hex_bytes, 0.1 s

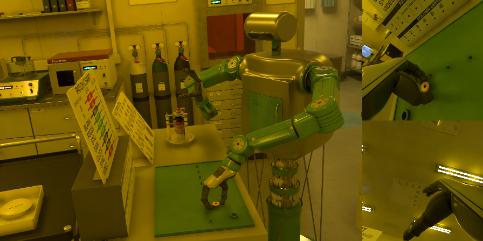R -17 354 1598, -78 -36 -51, 31 -93 20, 96, tips 15 -12 123, 21 106 124, 4 106 125. L 68 678 1116, 0 100 1, 92 -1 40, 33, tips 15 -23 124, 24 -71 126, 6 -71 125. Base. Camera 702, -2 31 95, 100 8 0

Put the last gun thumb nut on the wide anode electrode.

800800800800800800000800800800800800800800800800800800800800800800B098027EC80080183280080681E7FF800800800
